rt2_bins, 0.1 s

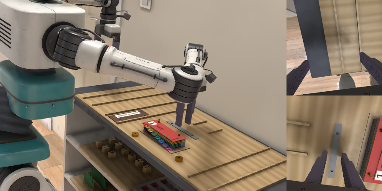R 501 -245 844, 0 1 -100, -100 -1 0, 35. L 410 179 953, 0 0 -100, 0 -100 0, 128. Base. Camera -401 -1131 1399, 58 73 -35, 80 -58 11

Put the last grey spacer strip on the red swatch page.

0 128 128 124 128 128 128 185 128 128 128 128 128 128 0 128 128 128
